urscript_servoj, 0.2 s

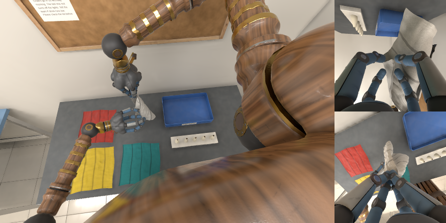R joints 32 97 -109 120 87 -70 -95, 537 -61 1229, -1 0 -100, -100 -5 1, 1, tips 0 -8 182, 10 -1 183, 0 12 184, -10 3 184. L joints 79 31 -117 97 101 -56 -132, 476 -51 1043, -6 -95 -31, 72 17 -68, 40, tips 0 30 179, 30 0 179, 0 -30 178, -29 0 178. Torso joints 638. Base. Head -28 64. Camera 92 -29 1861, 38 -20 -90, -46 -89 0
servoj([0.5634, 1.6979, -1.9075, 2.1029, 1.5197, -1.2144, -1.6658]) # right
rq_move(254) # right
set_thumb([0.000, -0.008, 0.182]) # right
set_index([0.010, -0.001, 0.183]) # right
set_middle([0.000, 0.012, 0.184]) # right
set_ring([-0.010, 0.003, 0.184]) # right
servoj([1.3853, 0.5465, -2.0414, 1.6889, 1.7681, -0.9734, -2.3057]) # left
rq_move(203) # left
set_thumb([0.000, 0.030, 0.179]) # left
set_index([0.030, 0.000, 0.179]) # left
set_middle([0.000, -0.030, 0.178]) # left
set_ring([-0.029, 0.000, 0.178]) # left
set_torso([0.638])
set_base([0.000, 0.000, 0.0000])
set_head([-0.4804, 1.1189])

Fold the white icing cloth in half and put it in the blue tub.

servoj([0.5634, 1.6979, -1.9075, 2.1028, 1.5200, -1.2145, -1.6669]) # right
rq_move(255) # right
set_thumb([0.000, 0.019, 0.165]) # right
set_index([-0.031, 0.000, 0.157]) # right
set_middle([0.000, -0.029, 0.157]) # right
set_ring([0.031, 0.000, 0.158]) # right
servoj([1.3828, 0.5437, -2.0419, 1.6873, 1.7644, -0.9695, -2.3040]) # left
set_thumb([0.000, 0.029, 0.178]) # left
set_index([0.031, 0.000, 0.179]) # left
